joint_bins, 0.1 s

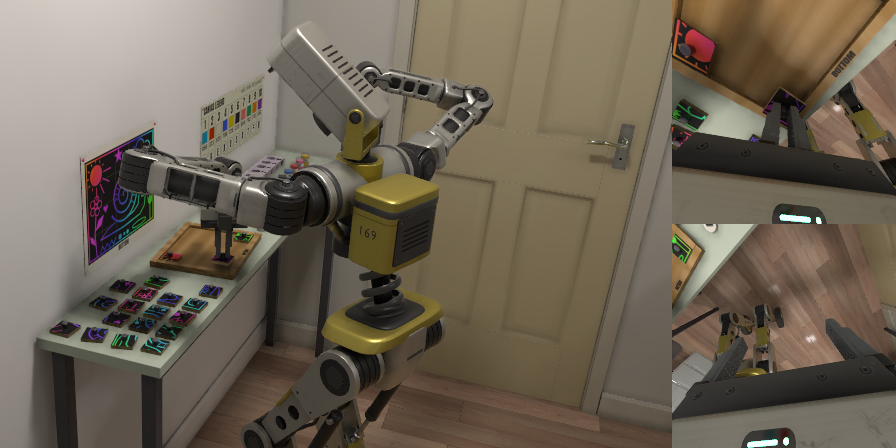R joints -4 107 34 131 -57 100 -131, 269 -300 257, 0 0 -100, 0 -100 0, 110. L joints 97 31 -107 116 -90 76 -136, 363 86 52, 0 0 -100, -63 -77 0, 11. Torso joints 354. Base. Camera -942 1292 904, 57 -72 -39, -76 -65 9

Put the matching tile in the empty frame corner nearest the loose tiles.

128 128 128 128 128 128 128 255 128 128 128 128 128 128 128 1 128 128 128 128
